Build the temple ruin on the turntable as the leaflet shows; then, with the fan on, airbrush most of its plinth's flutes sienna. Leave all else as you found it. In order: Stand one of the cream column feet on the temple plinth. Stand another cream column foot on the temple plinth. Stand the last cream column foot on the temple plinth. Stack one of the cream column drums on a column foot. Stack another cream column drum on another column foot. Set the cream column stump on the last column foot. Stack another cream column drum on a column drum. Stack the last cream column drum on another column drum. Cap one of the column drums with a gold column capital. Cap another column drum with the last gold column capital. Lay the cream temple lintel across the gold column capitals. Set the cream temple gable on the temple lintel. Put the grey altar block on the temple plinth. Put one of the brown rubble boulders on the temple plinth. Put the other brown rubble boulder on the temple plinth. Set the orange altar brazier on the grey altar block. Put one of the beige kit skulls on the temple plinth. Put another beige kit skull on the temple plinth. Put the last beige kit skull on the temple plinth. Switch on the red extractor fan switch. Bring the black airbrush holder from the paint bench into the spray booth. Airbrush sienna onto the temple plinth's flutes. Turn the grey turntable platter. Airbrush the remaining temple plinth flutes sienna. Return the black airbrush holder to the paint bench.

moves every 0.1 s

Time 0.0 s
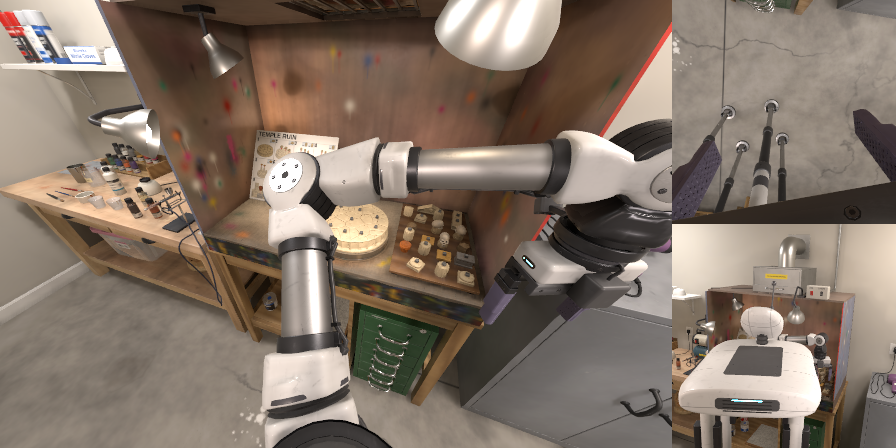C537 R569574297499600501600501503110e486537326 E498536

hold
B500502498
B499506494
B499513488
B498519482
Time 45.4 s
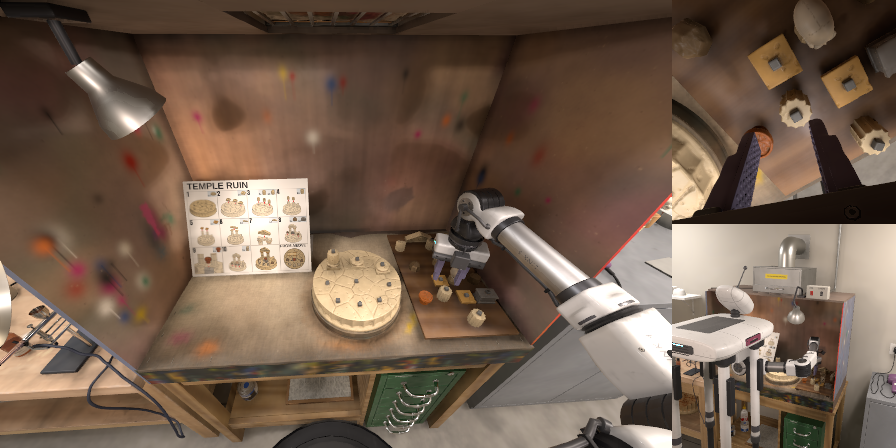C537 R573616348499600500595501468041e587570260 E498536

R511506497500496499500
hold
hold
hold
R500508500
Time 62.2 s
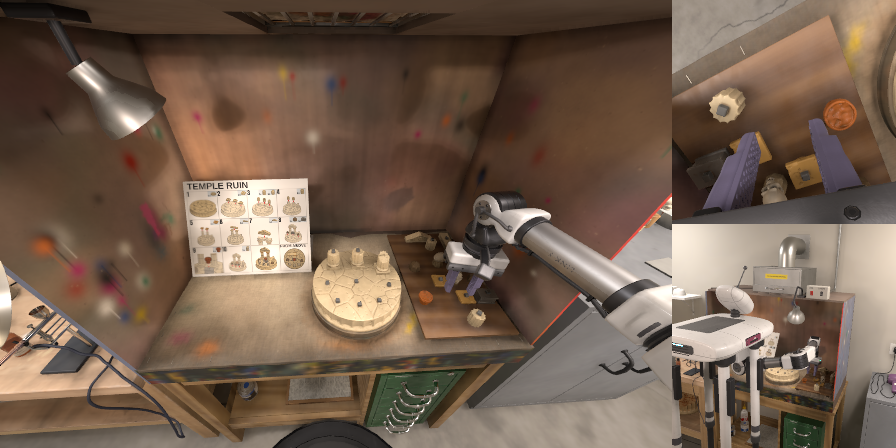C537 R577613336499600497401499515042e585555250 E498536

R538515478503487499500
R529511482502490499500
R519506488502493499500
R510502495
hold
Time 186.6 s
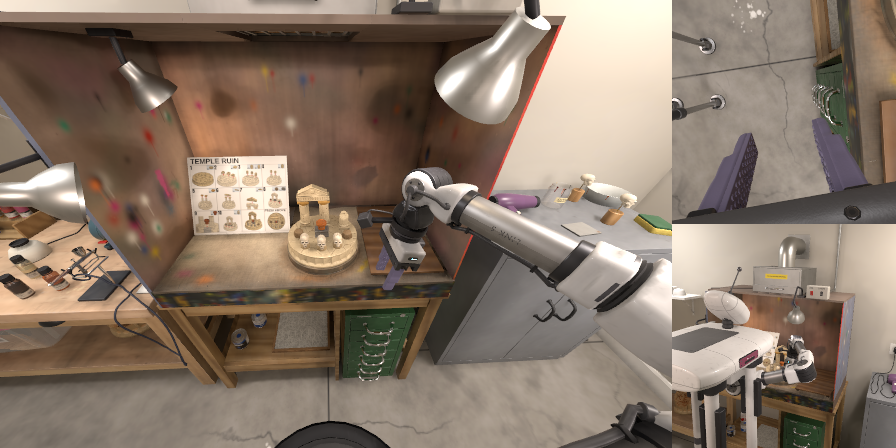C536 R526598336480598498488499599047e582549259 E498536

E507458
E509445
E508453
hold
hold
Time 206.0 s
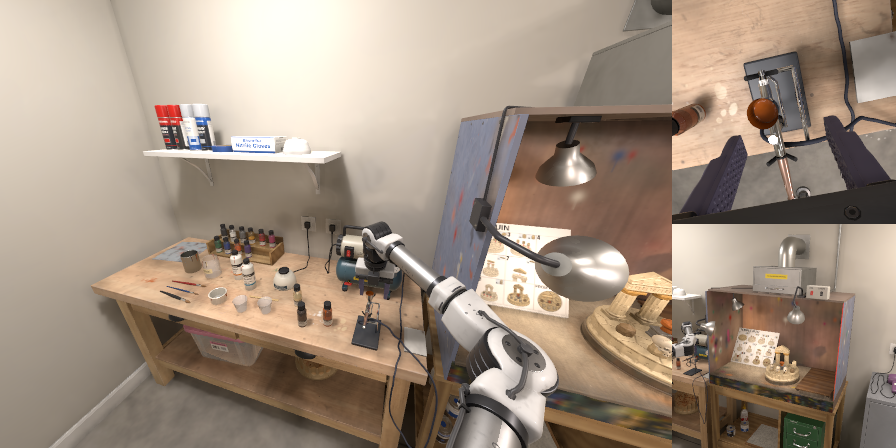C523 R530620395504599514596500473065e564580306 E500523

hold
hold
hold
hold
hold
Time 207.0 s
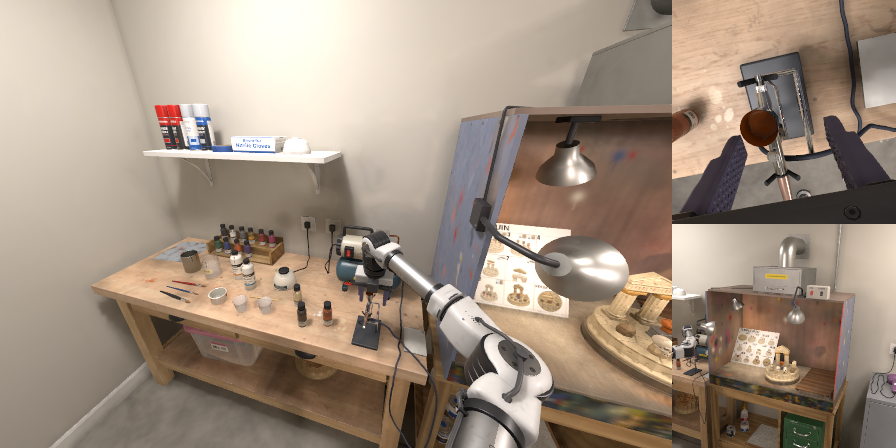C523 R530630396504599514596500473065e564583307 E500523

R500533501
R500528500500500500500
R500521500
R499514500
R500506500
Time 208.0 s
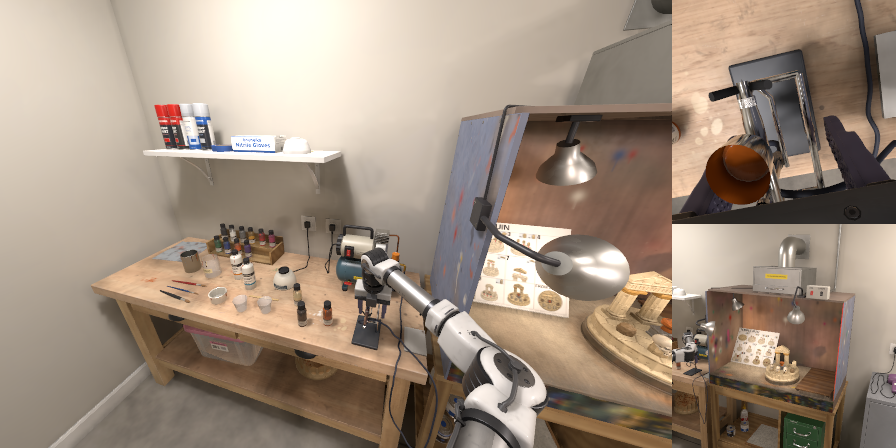C523 R530641397504599515596500472065e564591306 E500523

R500500500
hold
R500500500500500500460
R500500500500500500490
R500500500500500500490
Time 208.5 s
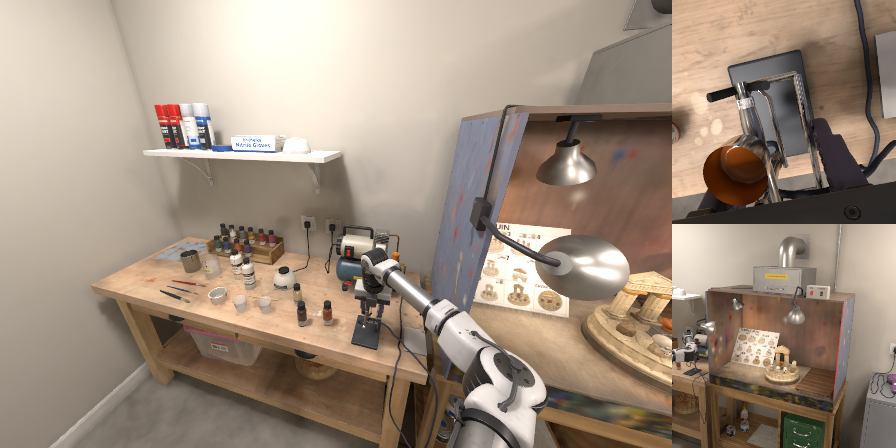C523 R530641397504599515596500472047e564591306 E500523

R500500500500500500490
hold
hold
hold
hold
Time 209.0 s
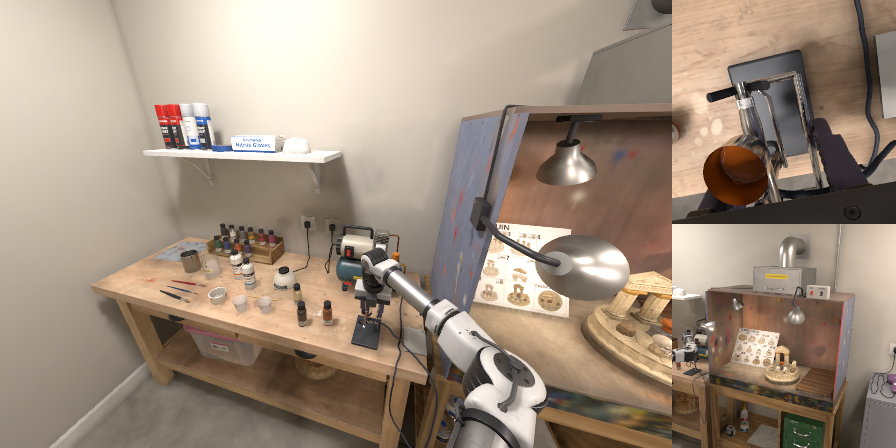C523 R530641397504599515596500472047e564591306 E500523

hold
hold
hold
hold
hold
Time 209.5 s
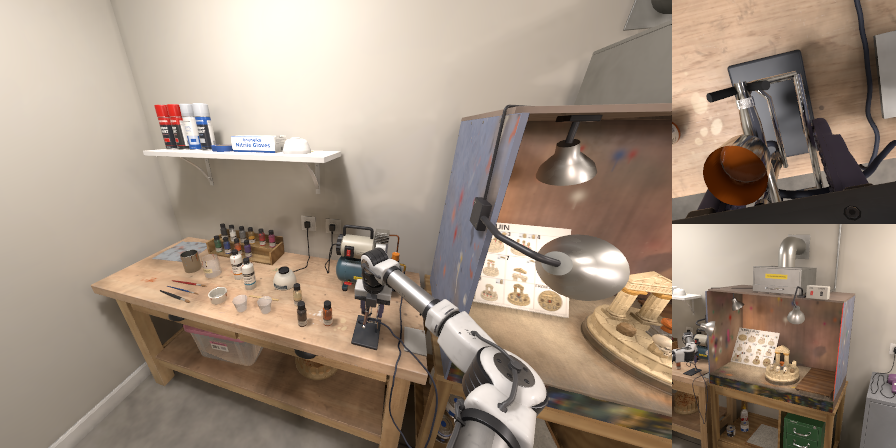C523 R530641397504599515596500472047e564591306 E500523

hold
R499499500
hold
hold
R499490499
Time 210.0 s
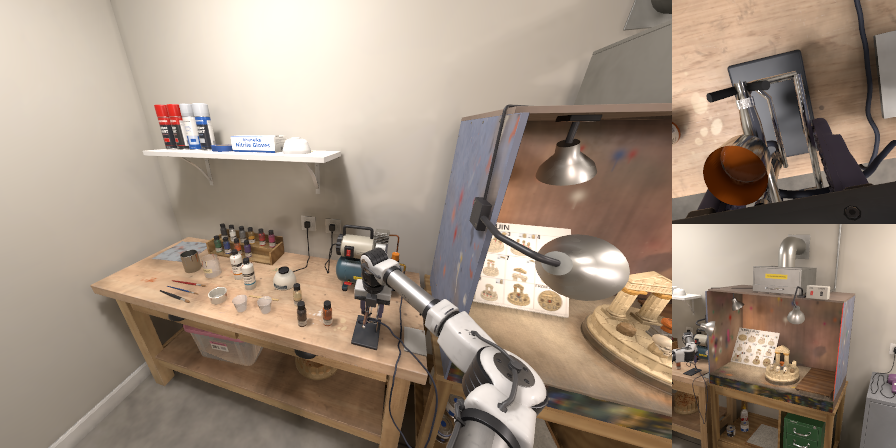C523 R530641396504599514596500472047e564590306 E500523

R499483496
R498481486501502500500
R497484474501504500500
R496490464500504501500
R494494457500505501500e519507475
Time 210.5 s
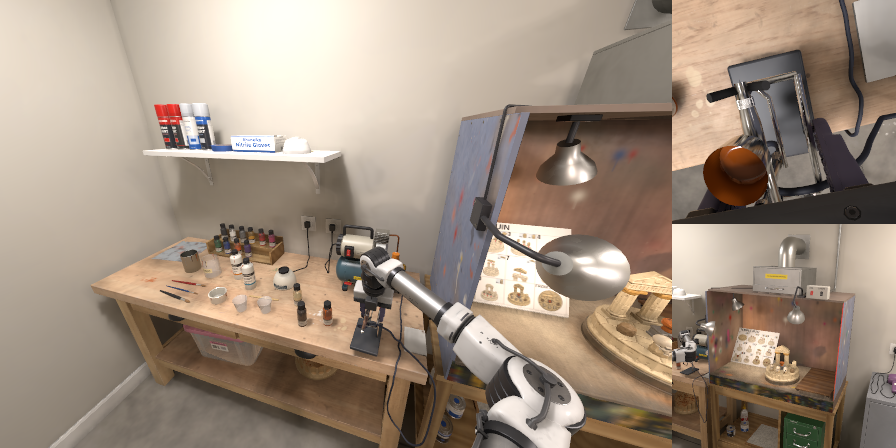C524 R528635384505599515594500467047e570588300 E500523

R494497454500506500500e518508474
R495497454500506500500e518505472
R498498454499506501500e518503470
R502499454499506501500
R510500455500507500500
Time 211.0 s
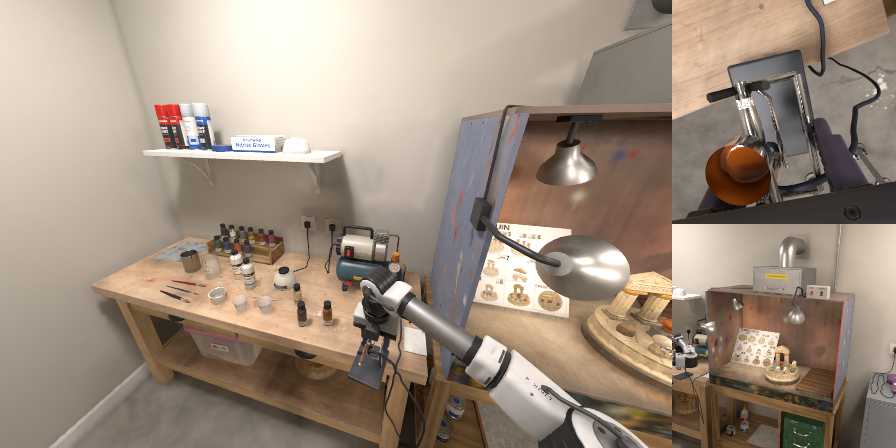C524 R527635359507599514590500457047e579591284 E500523

R518501457500508500500
R525502462500509501500
R530503466500509501500
R534503469500509500500e510509455
R536503471500509500500
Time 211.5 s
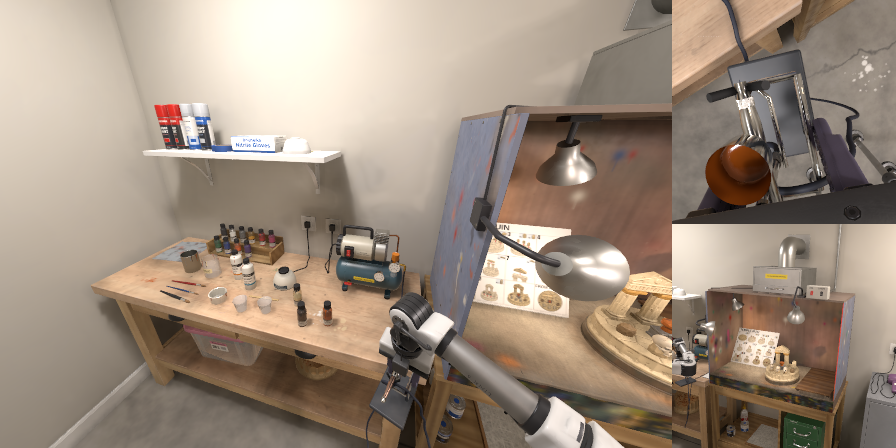C523 R543638339508599513582500442047e587594260 E500523

R536504472500508500500
R534504474500507500500
R526502479500506500500
R518500486500505500500
R509499493
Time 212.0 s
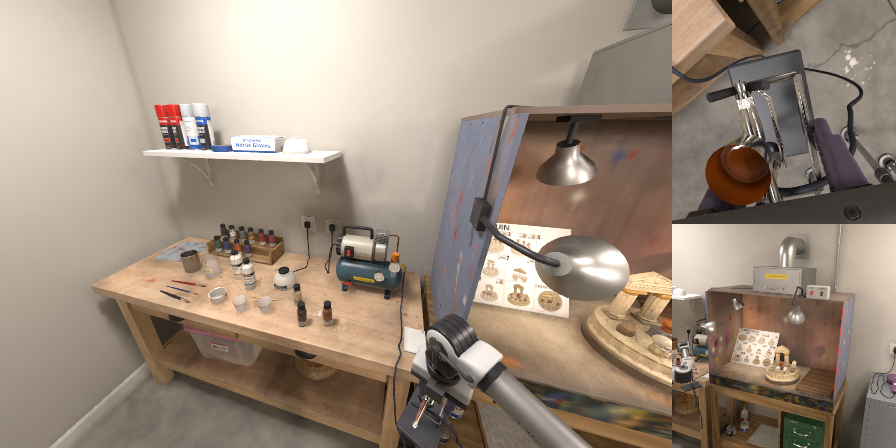C523 R557641328510599511574500433047e588596241 E500523

hold
hold
hold
R499497500
R497497500 B500500499
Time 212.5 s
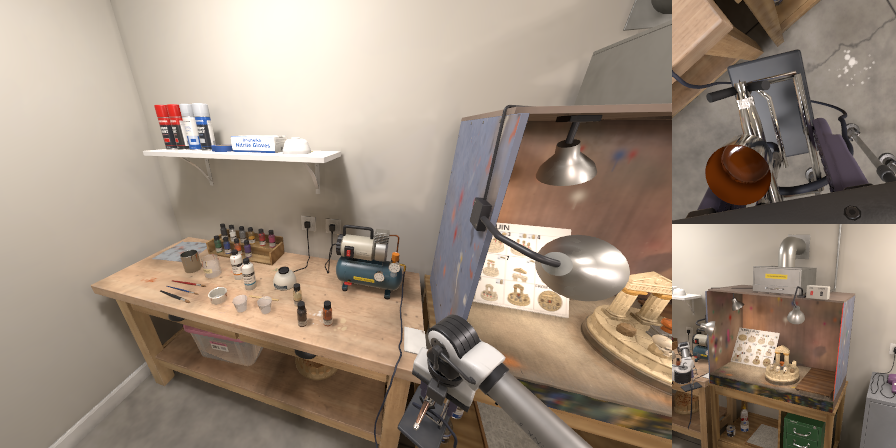C523 R557641328510599511574500433047e588596240 E500523

R495498501500499500500 B500498497
R492498502 B500497496
R491498502500499500500 B500496495
R488497502 B500495493
R485497502501498500500 B501494492
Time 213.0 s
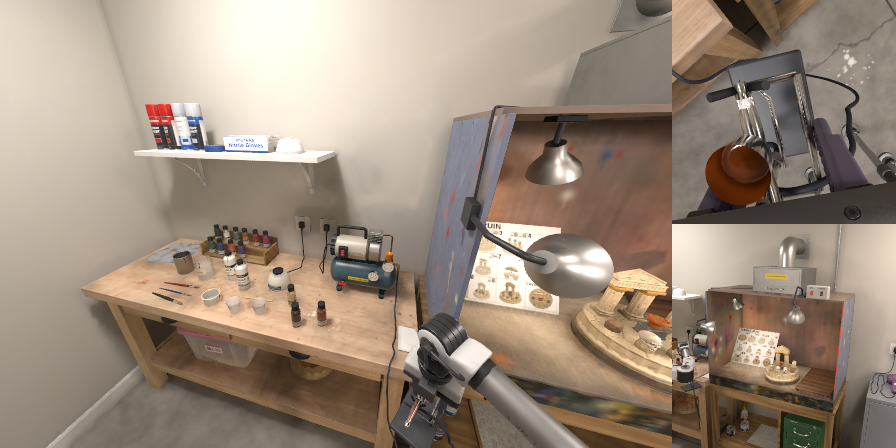C523 R552641329510599511576500435047e588596244 E500523

R483497503 B501493491
R481498503500498501500e499505513 B500492489
R479498503500497500500e499505515 B500491488
R476497503500497500500e499500518 B500490487
R474498504500497500500 B500490486
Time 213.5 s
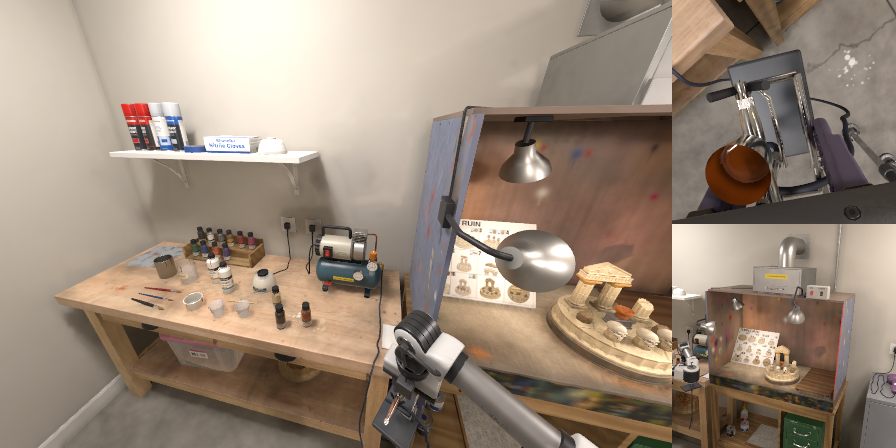C524 R540641331509599512579500438047e587597252 E500523

R472498504500497500500 B500489484
R471497503500497500500 B501488483
R469497503500496501500 B501487483
R467498503501496501500 B501487482
R465498502501496500500e492502530 B500486481
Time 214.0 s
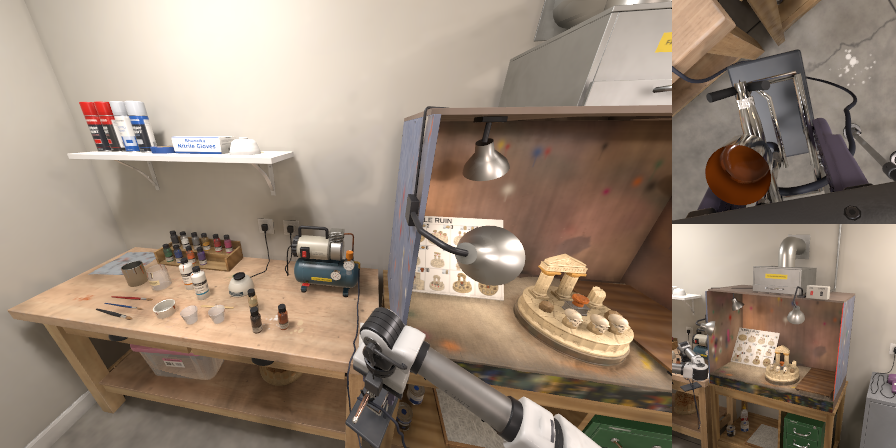C524 R523641333508599513583500444047e584596265 E500523

R464497502500496500500e490503533 B500485480
R463497501500496500500 B500485479
R462498501500496500500 B501484478
R461498500500495501500 B501484478
R461497500500495501500 B500484478
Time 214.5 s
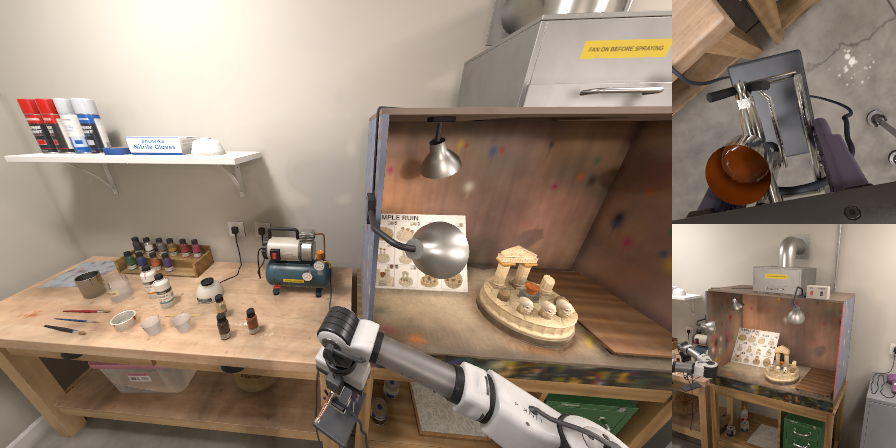C524 R505640334507599513587500450047e579596284 E500523

R460497499501496500500e478500537 B500483478
R458498498501495500500e475503537 B500483477
R458498497500495501500 B501483477
R459498497500495500500 B501483477
R459497496500495500500 B500483477
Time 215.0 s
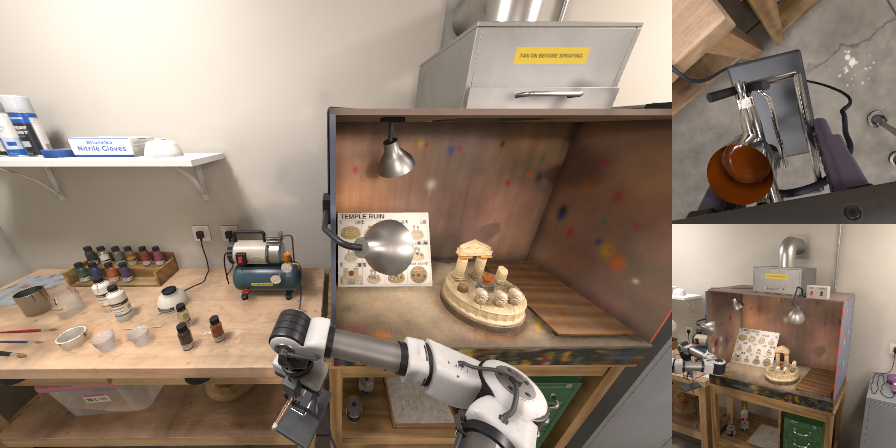C524 R480641333506599514591500459047e563596304 E500523

R459497495500495500500 B500483476
R459497494500495500500 B500483476
R459498494500496500500e464502528 B501483477
R460498493500496501500 B501483478
R461498493501495501500 B501484478
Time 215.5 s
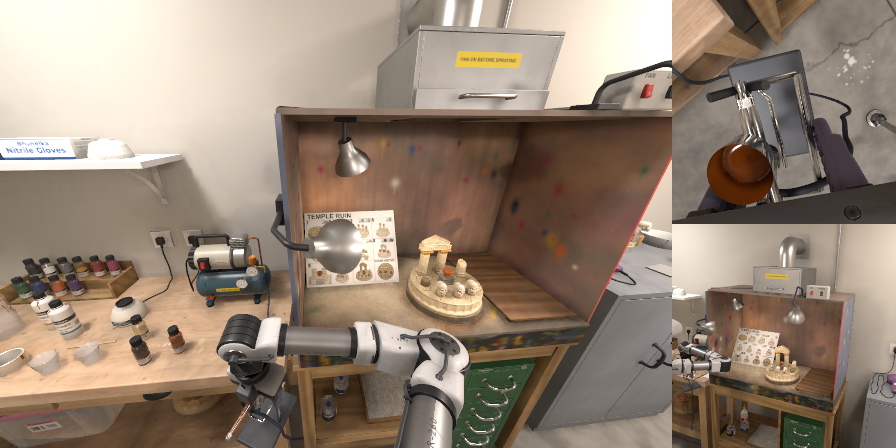C524 R458641330505599514594500467047e544596320 E500523

R463497492501495500500 B500484478
R463497491500496500500 B500485479
R464498492500496501500 B500485480
R466498492500496501500e465501512 B500485480
R468498491500496500500 B501486481
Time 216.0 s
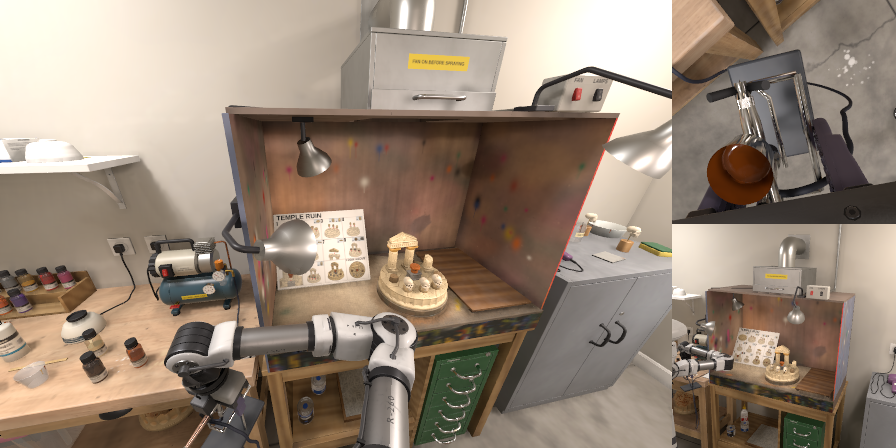C524 R438640326504599514597500474047e524594330 E500523

R469497490500496500500 B501487482
R470497491501497500500 B500488483
R472497491501497501500 B500488483
R475497491500497501500 B500489484
R477498492500497500500 B501489486
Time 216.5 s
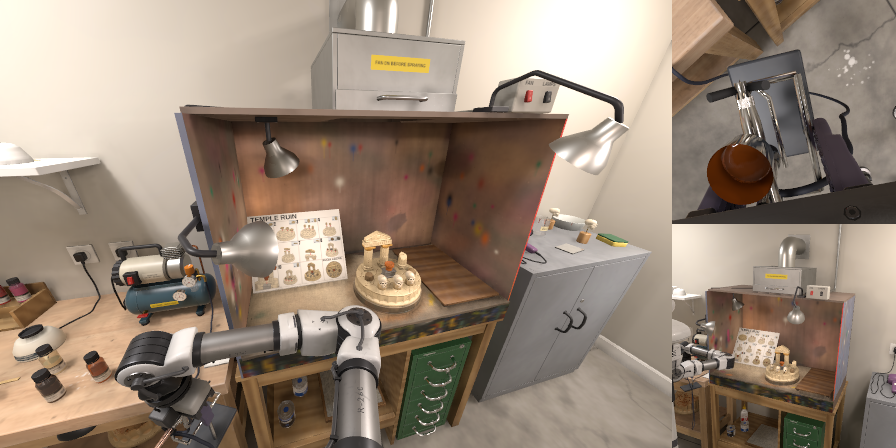C524 R423640321503599514598500480047e508593333 E500523

R478498493500497500500e477501502 B501490488
R480497493 B500492489
R483497493500498501500 B500493489
R485498493501498500500 B500493490
R487498495501498500500 B500494492
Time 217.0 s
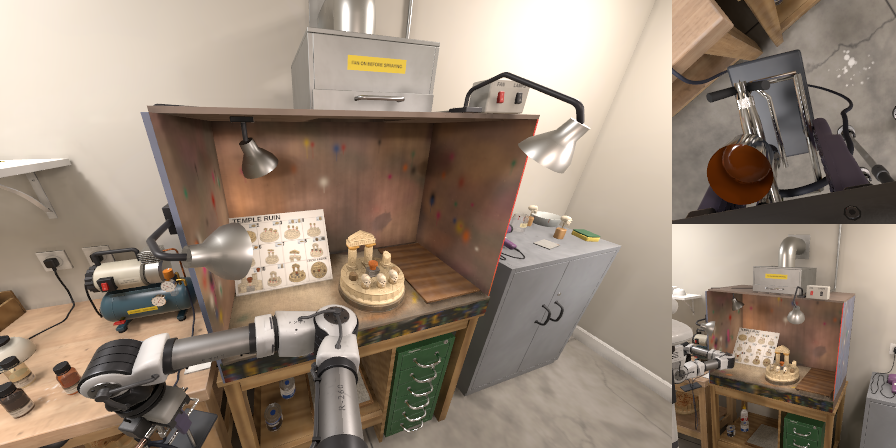C524 R413641318502599515599500484047e498593334 E500523

R490497496 B500495494
R492497497 B500496495
R494498498500499500500 B500497496
R496498499
R498497499
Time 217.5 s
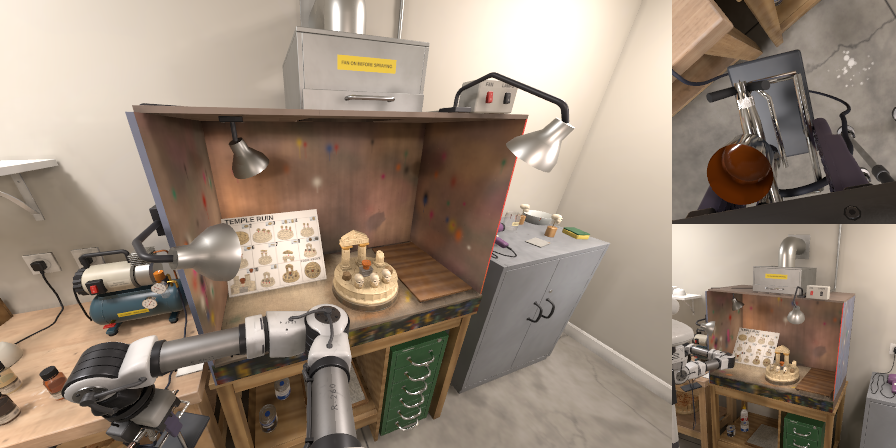C524 R409640317502599515599500486047e494593334 E500523

hold
hold
hold
hold
hold
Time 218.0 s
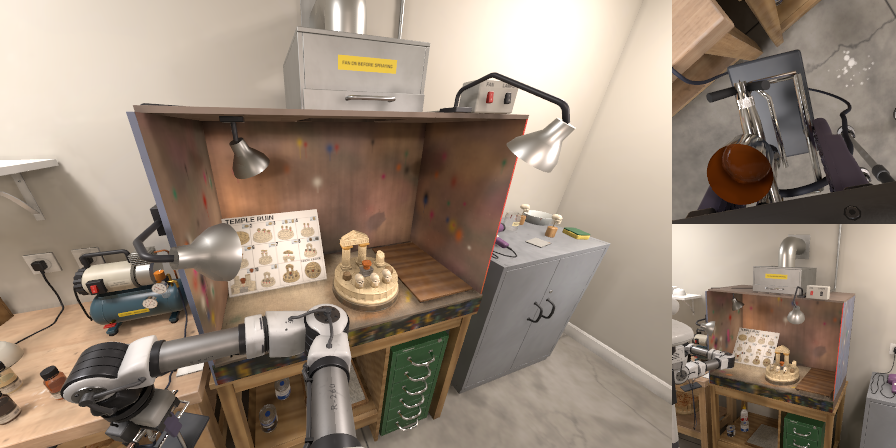C523 R409640317502599515599500486047e494592334 E500523

hold
hold
hold
hold
hold
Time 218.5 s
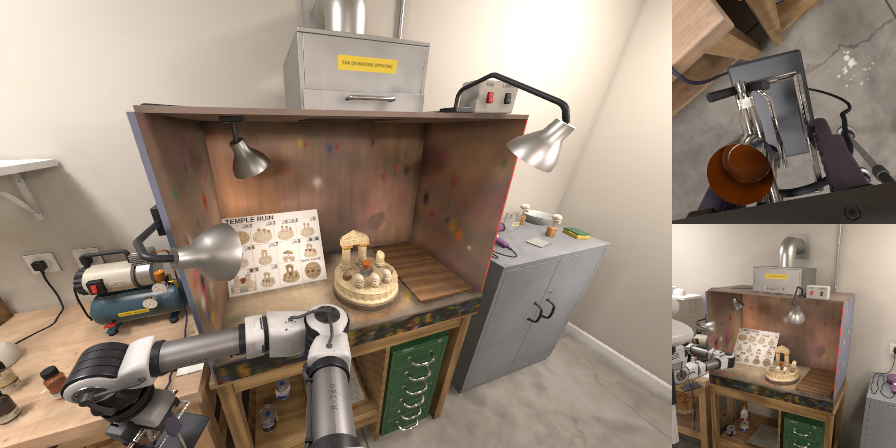C523 R409640317502599515599500486047e494593334 E500523

hold
hold
hold
hold
hold
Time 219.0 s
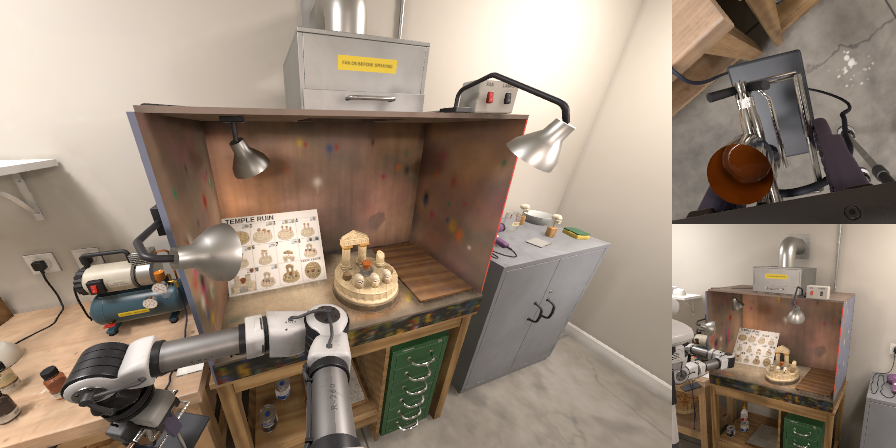C523 R409640317502599515599500486047e494593334 E500523

hold
hold
hold
hold
R510498502500502500500e510492501
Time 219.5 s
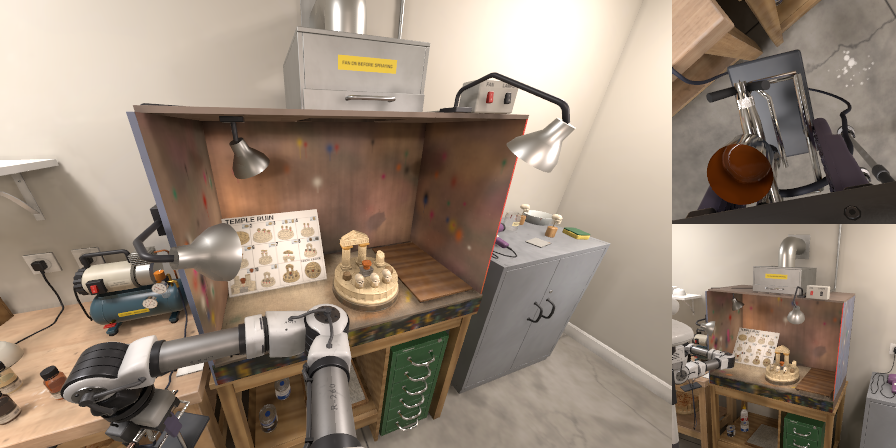C523 R410640317502599515599500486047e494593334 E500523

R522499506500503500500e524484502
R534501510500505500500e537487501
R542502511500507500500e545496498
R545502512500507500500e547503494
R546502512500507500500e547504491
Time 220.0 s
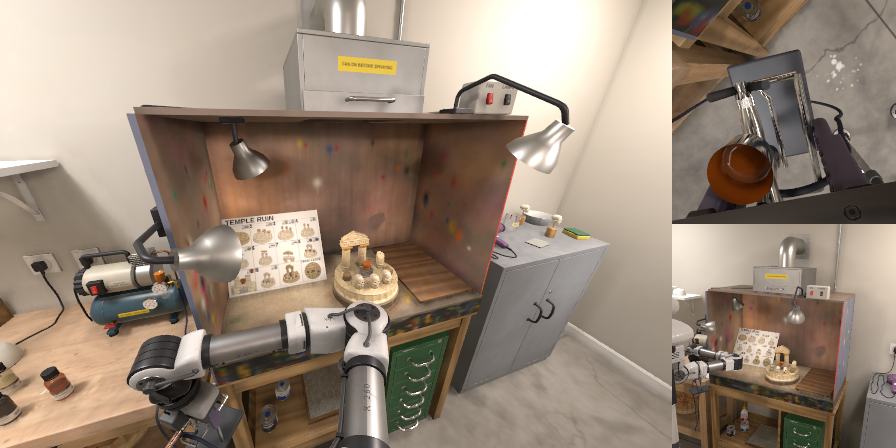C524 R430643322503599514597500475047e514590333 E500523

R546502512500507500500e548503488
R546502512500507500500e548501486
R545500512500507500500
R546498512500508500500
R545492514501508500500
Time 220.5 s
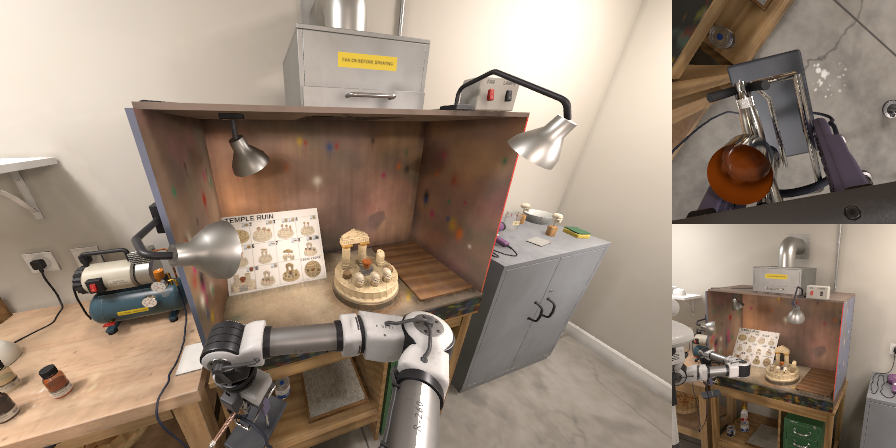C524 R456642329505599514592501461047e540589324 E500523

R545491513501507500500
R544487513500507500500
R543483514500507500500e534494473
R541478514500507500500e529493474
R538475514500508500500
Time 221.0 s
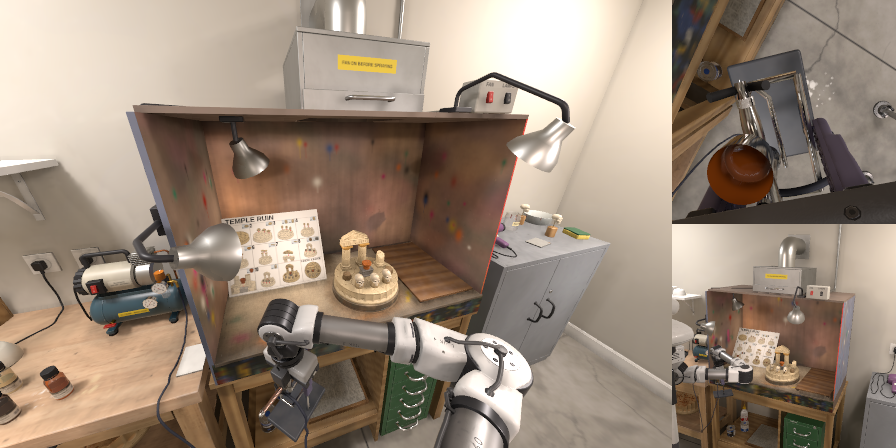C523 R479636336507599512586500450047e561587309 E500523

R534470516501507500500e521464477
R528465518501505500500
R517459519501504499500
R506459522500503500500e496470500
R496466530501502500500e486466508
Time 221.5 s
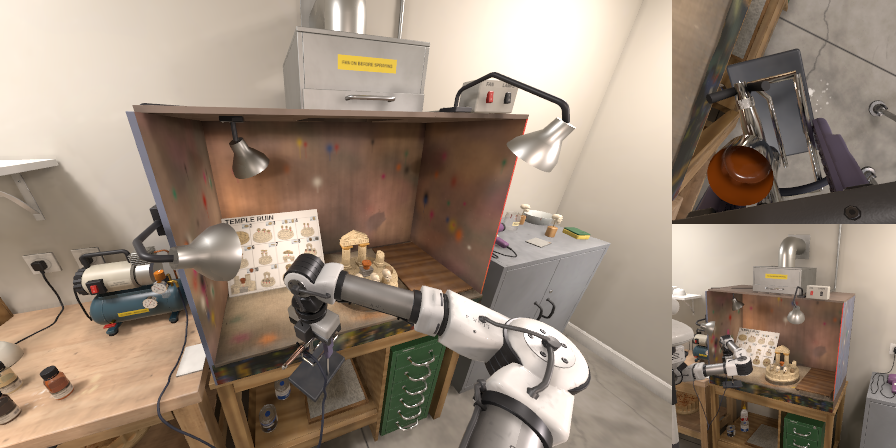C524 R489617347508599511582500442047e566571302 E500523

R490475537e480475515
R485486541
R482493543
R481498543
R479500542
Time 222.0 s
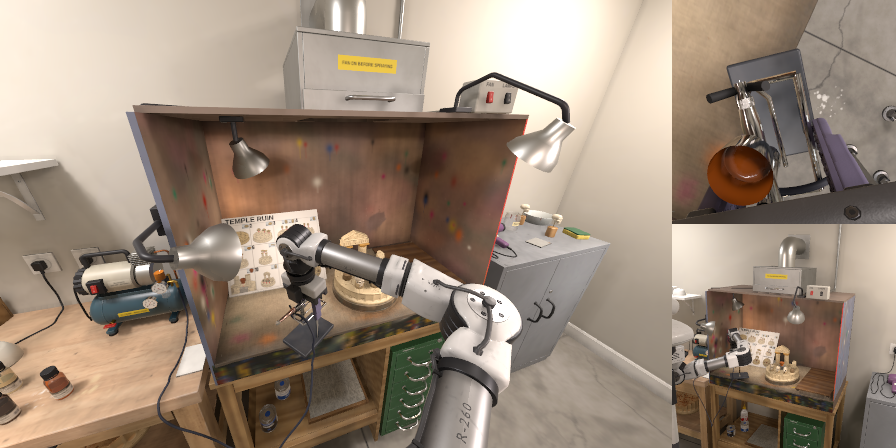C524 R480612370508599512582500442047e553564314 E500523

R475501539
R470501535
R465502527
R462501520
R459501512
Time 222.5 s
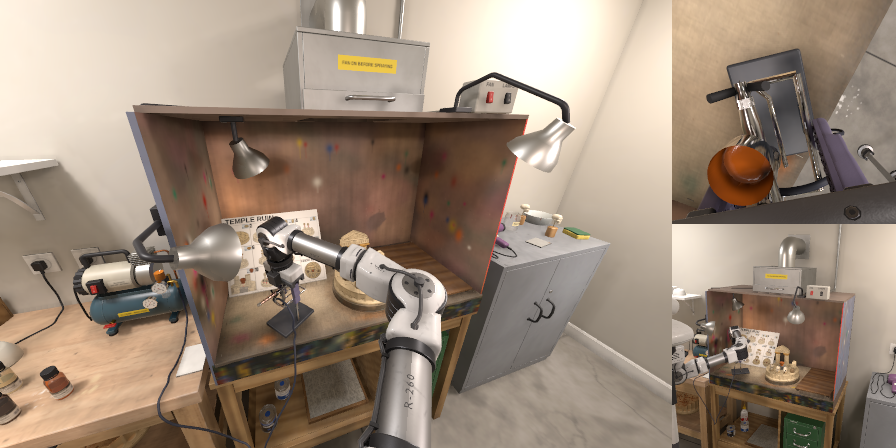C524 R462614386508599512581500442047e533565326 E500523

R458501506
R458502503
R462502502
R473506500
R485509500
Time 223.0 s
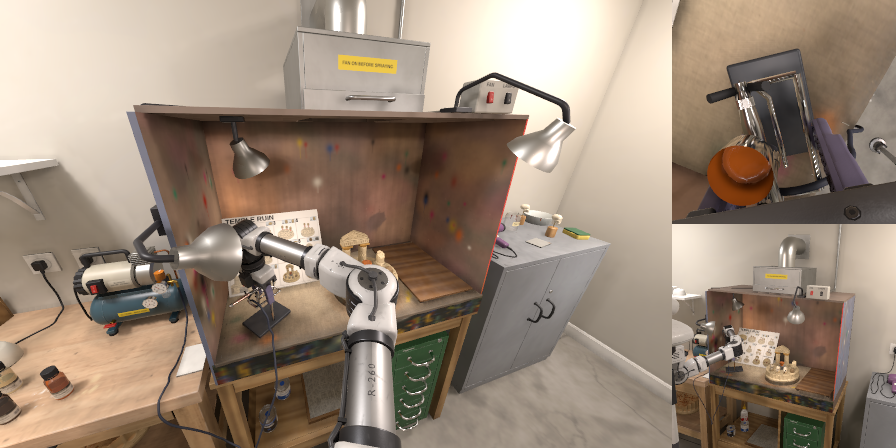C524 R444617388508599512582501442047e515567331 E500523

R495510500
R499509500
R500504499
R500502499500500500500
hold
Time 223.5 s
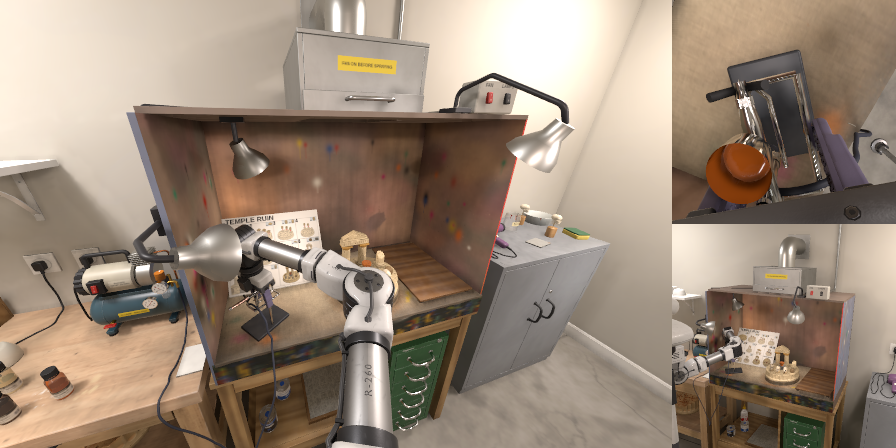C523 R443620388508599512582500442047e514568332 E500523

hold
R500504500500500500517
hold
hold
hold
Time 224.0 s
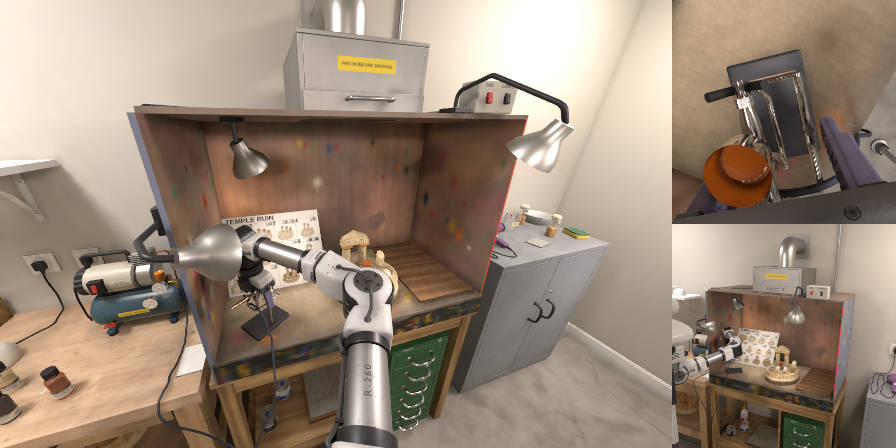C523 R443621388508599512582500442064e514569332 E500523

hold
R500500499
hold
R500492500
R501482500
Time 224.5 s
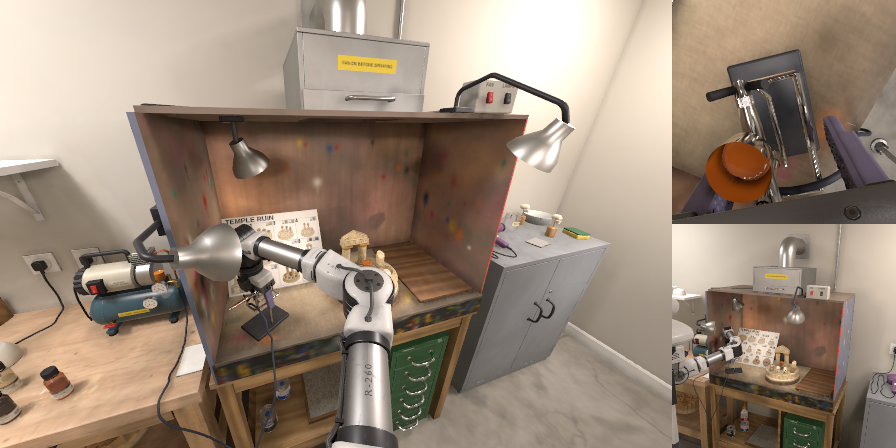C523 R443619388508599512582500442064e514568332 E500523

R500476500
R499475501501500502500
R497478502506500508500
R496481503511500515500
R496480504514500521500e544509490
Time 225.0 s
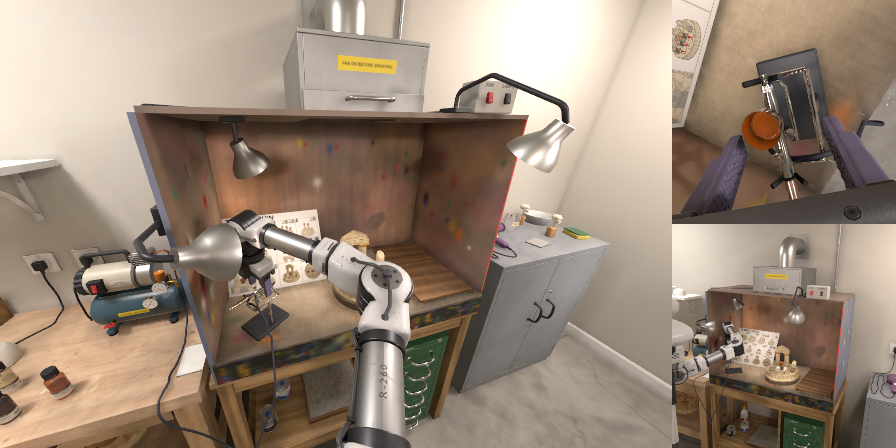C523 R442607389493597524580520443064e520564330 E500523

R496477505516500524500e547515488
R500472507513502526500
R505468508508504528500
R509470507505505528500
R509474506504505527472
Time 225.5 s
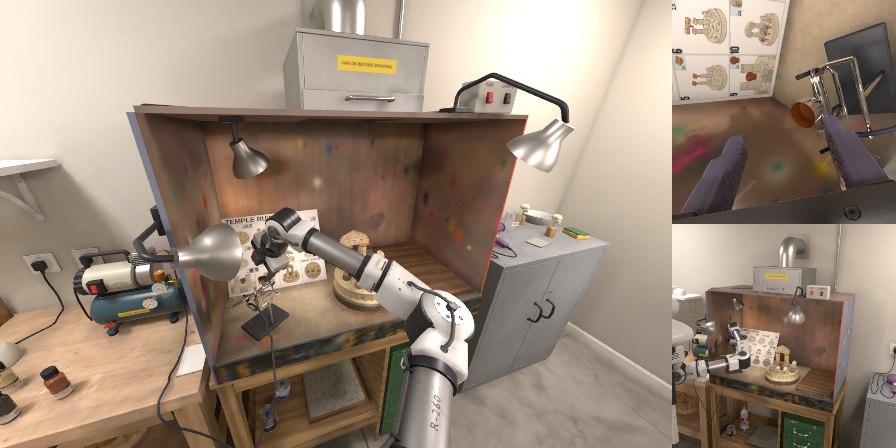C523 R444591392451576543554565447064e543574322 E500523

R508486500504504528500
R507500493504504529500
R505515486504504530500
R503526480505504529500
R501532477505504527500e510586458
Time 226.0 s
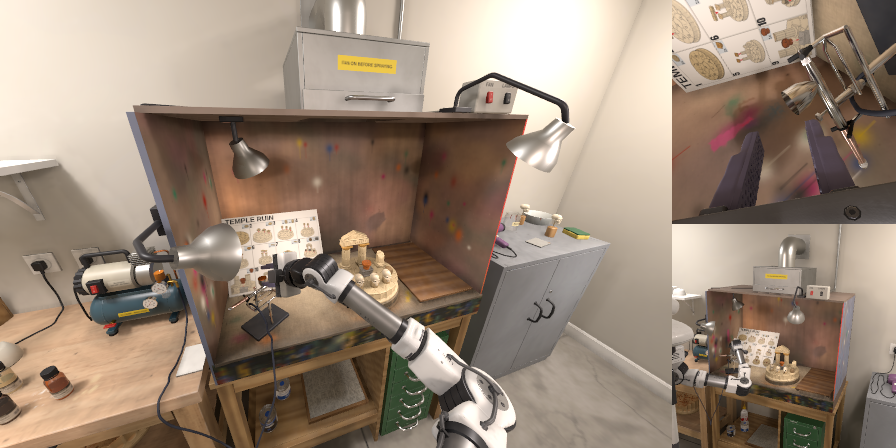C523 R447596385424537553508587451036e558606308 E500523

R500533476504503525500e498584454
R499527481503502519500
R499519487502501512500
R500511493501500506500
hold
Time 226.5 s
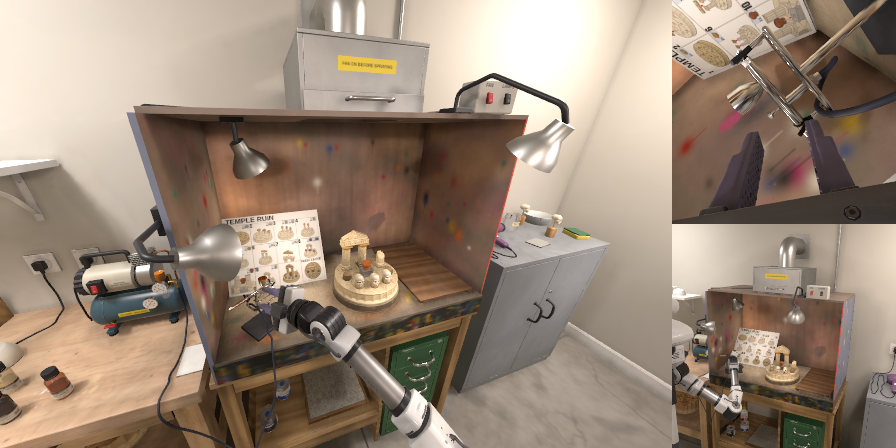C523 R447607378419513557484588456036e556636290 E500523

hold
hold
hold
R499500500e488515498
Re477527495
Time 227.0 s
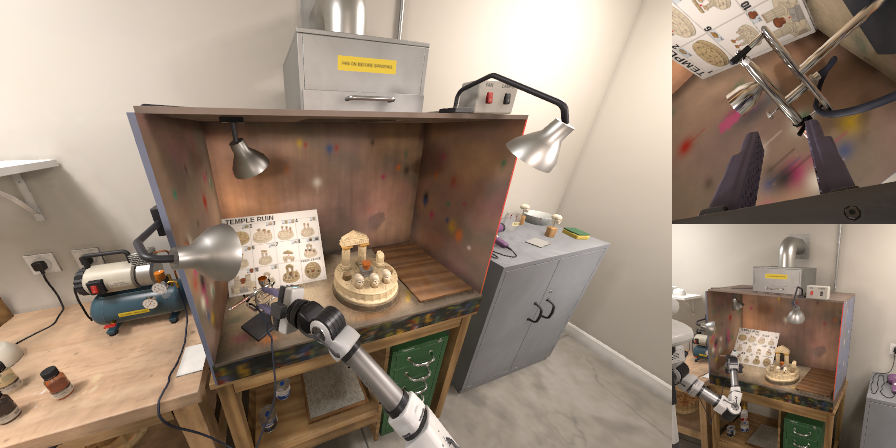C523 R447607378419514556484588455036e554638290 E500523

Re472530494
R500500500e472527494
Re471525495
Re470523495
Re471520495
